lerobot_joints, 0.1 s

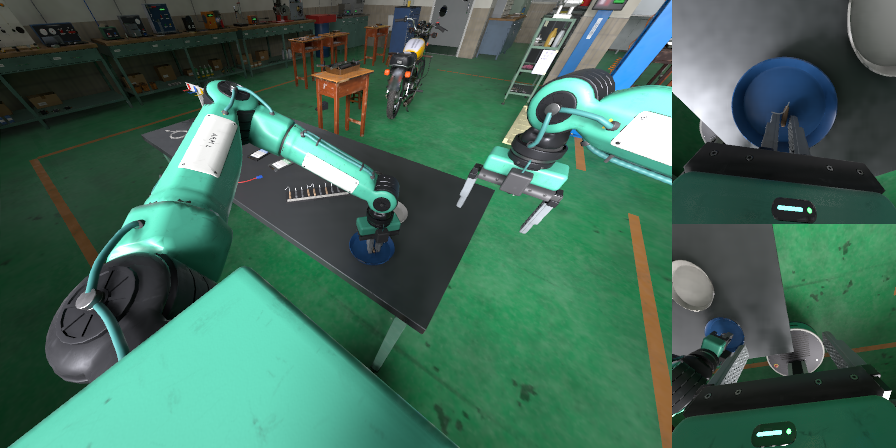R joints 106 16 -92 88 -75 93 -107, 578 10 252, 0 0 -100, 0 -100 0, 110. L joints 103 45 -123 114 89 -64 116, 518 224 23, 0 -1 -100, 76 -64 1, 14. Torso joints 576. Camera 119 51 567, 54 43 -72, 62 -78 0
{"right_j1.pos": 105.7, "right_j2.pos": 15.6, "right_j3.pos": -92.0, "right_j4.pos": 88.5, "right_j5.pos": -75.1, "right_j6.pos": 92.7, "right_j7.pos": -107.0, "right_grip.pos": 100, "left_j1.pos": 103.1, "left_j2.pos": 45.2, "left_j3.pos": -123.0, "left_j4.pos": 113.5, "left_j5.pos": 89.4, "left_j6.pos": -64.2, "left_j7.pos": 115.6, "left_grip.pos": 13, "t1.pos": 575.6}

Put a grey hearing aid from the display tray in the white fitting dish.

{"right_j1.pos": 105.7, "right_j2.pos": 15.6, "right_j3.pos": -92.0, "right_j4.pos": 88.5, "right_j5.pos": -75.1, "right_j6.pos": 92.7, "right_j7.pos": -107.0, "right_grip.pos": 100, "left_j1.pos": 104.1, "left_j2.pos": 45.7, "left_j3.pos": -122.4, "left_j4.pos": 114.0, "left_j5.pos": 90.4, "left_j6.pos": -65.3, "left_j7.pos": 115.4, "left_grip.pos": 13, "t1.pos": 575.7}
